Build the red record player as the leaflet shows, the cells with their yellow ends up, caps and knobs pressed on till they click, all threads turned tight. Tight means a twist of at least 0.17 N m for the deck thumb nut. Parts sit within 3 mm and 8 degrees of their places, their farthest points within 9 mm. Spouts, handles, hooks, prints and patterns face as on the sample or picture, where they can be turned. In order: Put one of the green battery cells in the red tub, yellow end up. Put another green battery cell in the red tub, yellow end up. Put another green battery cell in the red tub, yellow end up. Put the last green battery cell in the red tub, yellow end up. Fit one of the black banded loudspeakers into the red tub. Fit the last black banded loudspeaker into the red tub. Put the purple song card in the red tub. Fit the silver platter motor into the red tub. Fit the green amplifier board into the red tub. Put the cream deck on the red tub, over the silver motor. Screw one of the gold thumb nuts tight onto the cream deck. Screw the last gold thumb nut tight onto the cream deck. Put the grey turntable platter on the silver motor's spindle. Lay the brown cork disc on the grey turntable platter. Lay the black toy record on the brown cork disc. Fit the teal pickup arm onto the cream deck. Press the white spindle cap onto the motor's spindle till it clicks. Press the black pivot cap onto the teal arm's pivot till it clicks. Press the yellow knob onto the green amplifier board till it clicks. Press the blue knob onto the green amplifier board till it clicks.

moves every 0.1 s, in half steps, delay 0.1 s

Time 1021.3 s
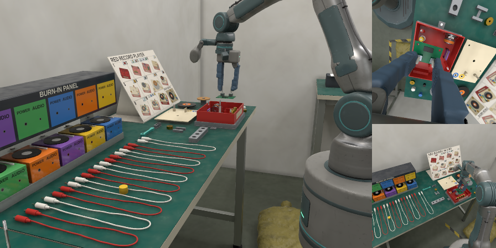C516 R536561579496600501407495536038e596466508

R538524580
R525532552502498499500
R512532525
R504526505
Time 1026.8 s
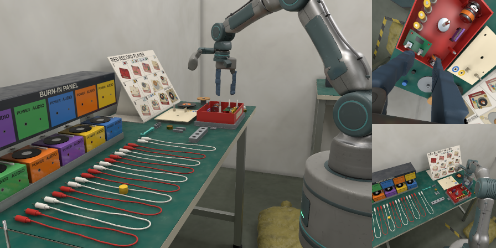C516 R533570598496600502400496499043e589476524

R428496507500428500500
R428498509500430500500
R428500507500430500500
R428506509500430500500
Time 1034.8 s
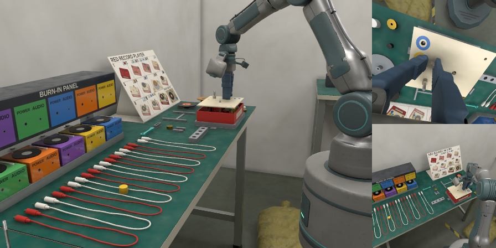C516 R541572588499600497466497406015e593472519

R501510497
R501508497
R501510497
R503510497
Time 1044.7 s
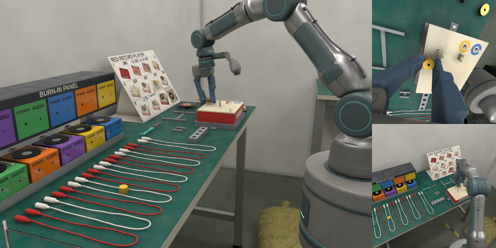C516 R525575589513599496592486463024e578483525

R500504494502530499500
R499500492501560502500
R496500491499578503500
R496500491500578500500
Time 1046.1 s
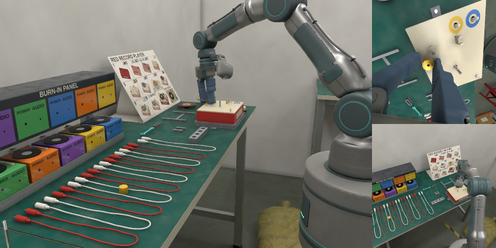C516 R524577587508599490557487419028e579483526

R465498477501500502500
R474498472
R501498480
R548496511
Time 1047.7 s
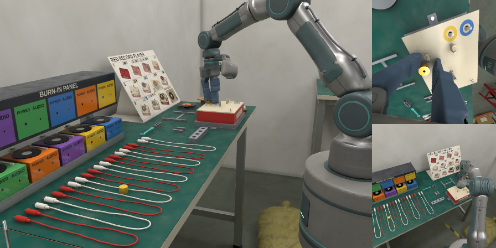C516 R529577590507599489557487419029e582482527

R429498453
R446498451
R489500472
R546498512
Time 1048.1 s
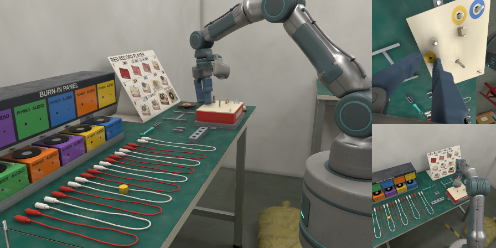C516 R520577584508599490557487419029e577484525

R573494542
R556496544
R513498523
R457498485
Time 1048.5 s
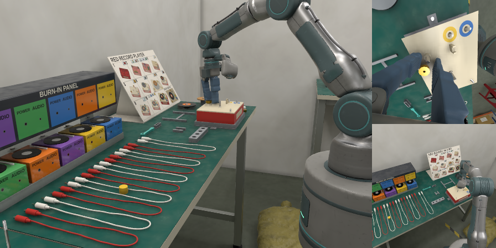C516 R530577590507599489557487419029e582482527

R430498455
R444498451
R488498470
R546498512
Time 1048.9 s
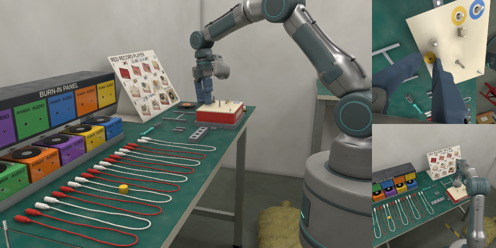C516 R520577584508599490557487419029e577484525

R573494542
R555496545
R513498523
R457498485
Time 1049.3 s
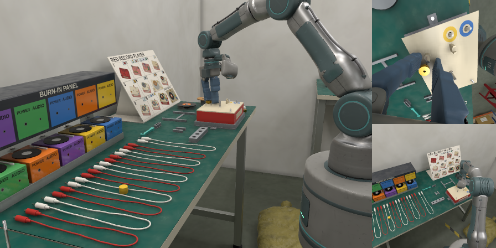C516 R529577590507599489557487419029e582482527

R430498455
R446498451
R487498473
R546496512
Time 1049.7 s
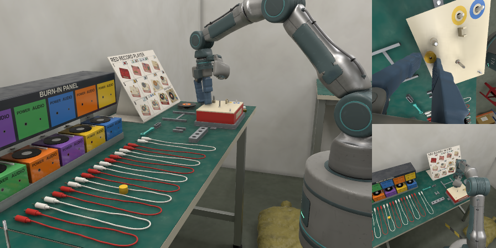C516 R520577584508599490557487419029e577484525

R573494542
R556498544
R513498523
R457498485
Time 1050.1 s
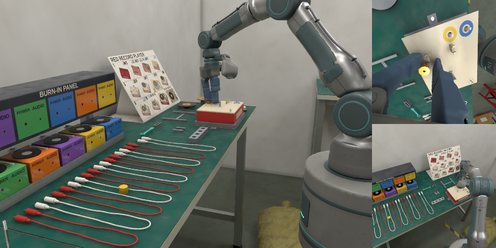C516 R529577590507599489557487419029e582482527

R430498455
R446498451
R488498470
R544498513
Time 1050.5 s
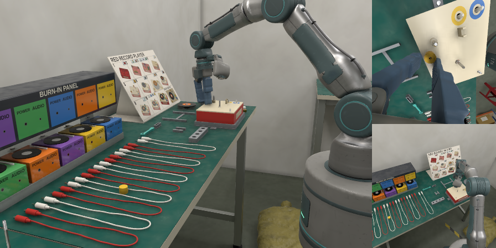C516 R520577584508599490557487419029e577484525

R573496542
R556498544
R513496523
R457496485
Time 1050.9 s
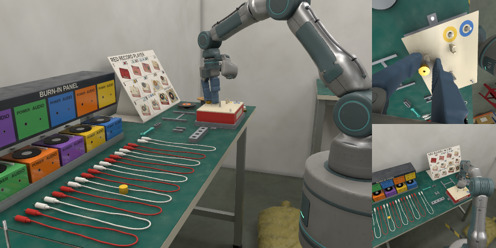C516 R529577590507599489557487419029e582482527

R430498455
R446498451
R488500470
R534498504
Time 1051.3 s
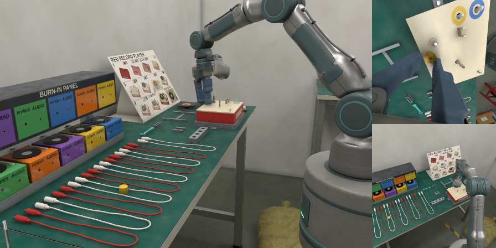C516 R520577584508599490557487419029e577484525

R553496526
R544496523
hold
R505496496
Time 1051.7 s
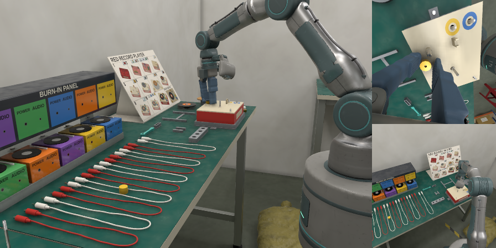C516 R527577588507599490557487419030e581482526

hold
hold
hold
R506496509
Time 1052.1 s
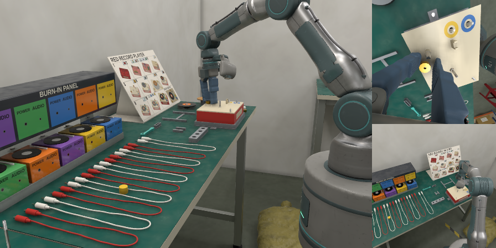C516 R527577588507599490557487419030e581482526

R500496517
R472498494
R442500463
R452498455
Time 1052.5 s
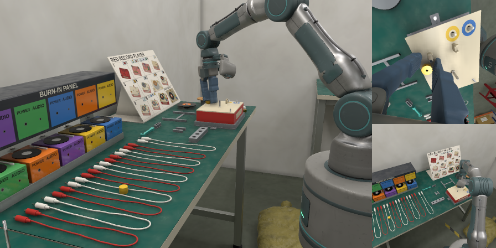C516 R526577589508599489557487419029e580483527

R493498473
R546496512
R572496540
R556498544
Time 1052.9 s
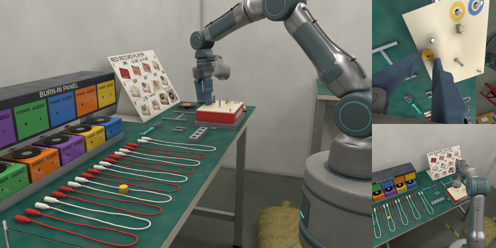C516 R522577585508599490557487419030e579482525

R513498523
R457498485
R430498455
R446498451
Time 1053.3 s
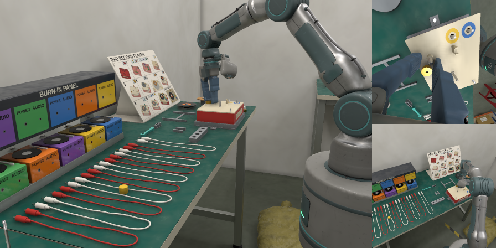C516 R527577590508599489557487419029e580483527

R484498470
R528498500
R545494521500498500500
R531498524500484500500
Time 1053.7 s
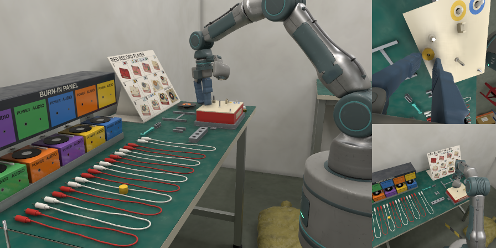C516 R521577584508599490557487419029e578482524

R513498516500474500500
R498498505500478500500
hold
hold
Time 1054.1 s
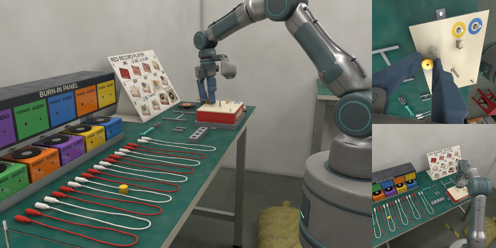C516 R525577588509599491567487427029e579483526

hold
hold
R501496497500500500472
hold
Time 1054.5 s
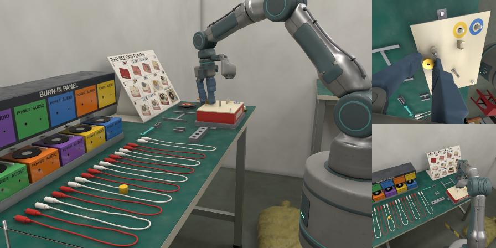C516 R525577588509599491568487427029e579483526

hold
hold
hold
hold
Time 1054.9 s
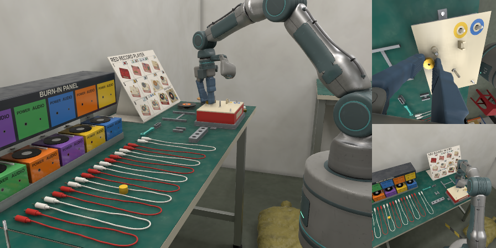C516 R524577588509599491568487428022e579483526

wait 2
R500498496500528500500
R498498494500554500500
R495498493500568500500
R496498495500564500500
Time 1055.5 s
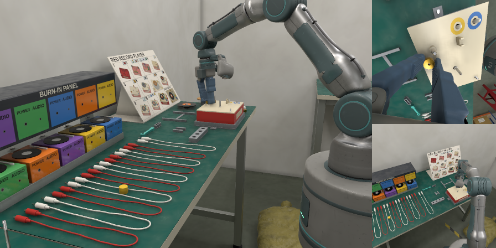C516 R524577588507599489555487417022e579483526

R498498494500544500500
hold
R503498497
hold
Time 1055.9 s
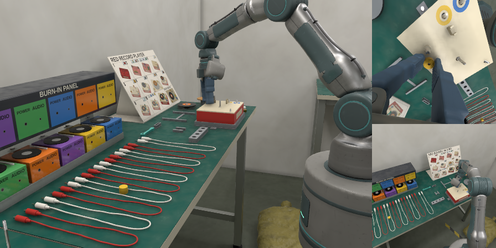C516 R523577587504599488528487405022e580483527

hold
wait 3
R501498497500518500500
R500498496500530500500
R500498496500526500500
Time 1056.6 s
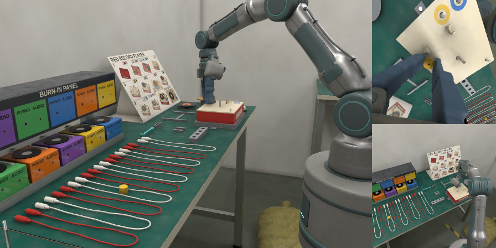C516 R523577587503599488522487403023e580483527

hold
R501498497
hold
hold
hold
hold
R501500497
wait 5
R502500495500500500510
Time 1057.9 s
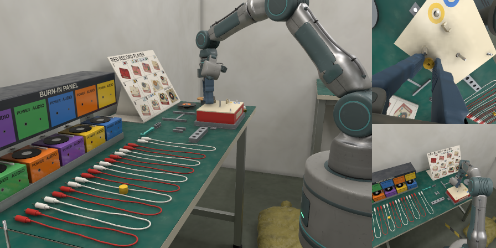C516 R523577587502599487514487402023e580483527

R502500495500498500505
R502500495500488500500
R504496499500474500500
R506496500500454500500
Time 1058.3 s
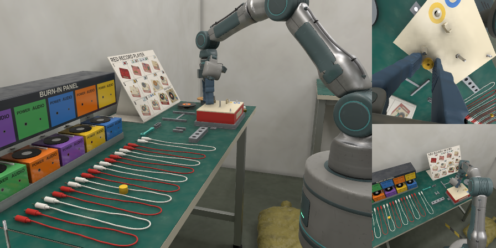C516 R523577587502599487520487403028e580483526

R509496501500442500500
R507496501500446500500
R501496502500462500500
R483498490500480500500
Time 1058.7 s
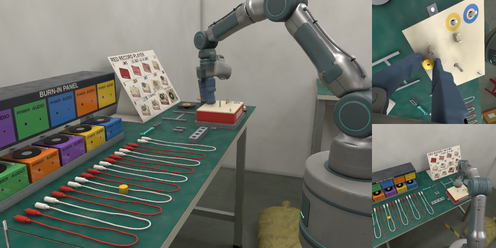C516 R524577587507599489553487416028e579483526

R467498477
R474498472
R497498477
R530496501
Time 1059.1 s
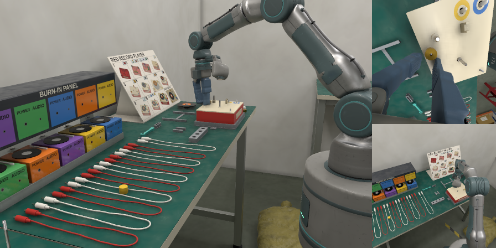C516 R519577584508599489557487419028e577484525

R545494521500498500500
R532498526500486500500
R513498516499474498500
R500498504501478497500
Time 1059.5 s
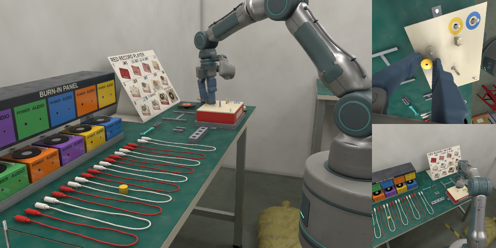C516 R525577587508599490562487423028e580482526

hold
hold
hold
hold
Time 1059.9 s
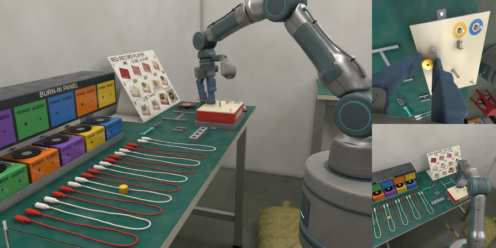C516 R525577588510599491568487428028e579483526

hold
R501496497501500502472
hold
R501496497
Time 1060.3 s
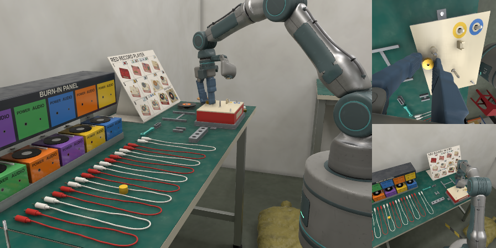C516 R525577588509599491568487427026e579483526

hold
hold
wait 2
R502498495500504500500
R500498494500528500500
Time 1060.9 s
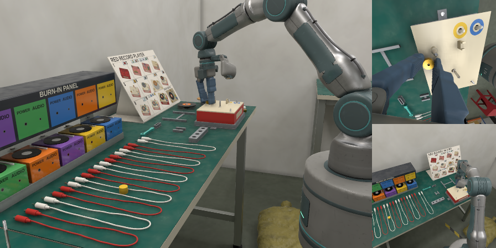C516 R525577588509599491568487427024e579483526

R495498493500554500500
R495498493498566501500
R496498495498562501500
R499498496498540501500
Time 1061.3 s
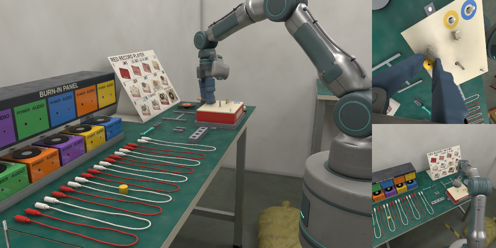C516 R523577587505599488539487409022e579483526

hold
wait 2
R502498495500502500510
R504498494500502500507
R503498492
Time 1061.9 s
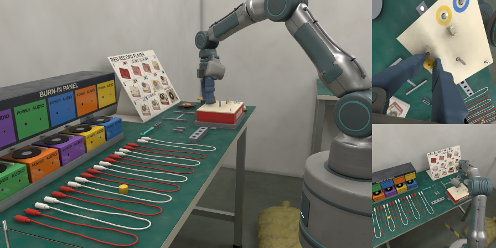C516 R523577587503599488528487405022e580483527

R503496492
R500484496
R502468499
R503442501
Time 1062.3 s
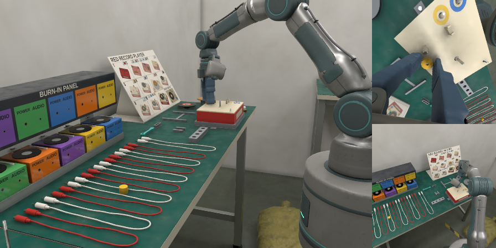C516 R523576586503599487527487405029e580482526

R512426504500496500500
R540434520500484500500
R572456540500472500500
R592478554500466500500
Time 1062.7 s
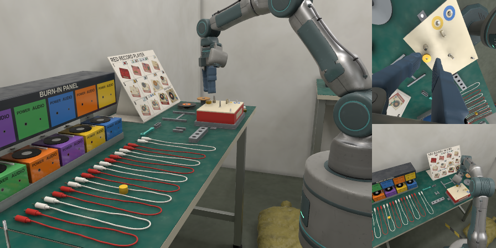C516 R526564588504599488532487406029e583480525

R598490556500464500500
R598498556499464498500
R598500556499462498500
R597502554499462498500
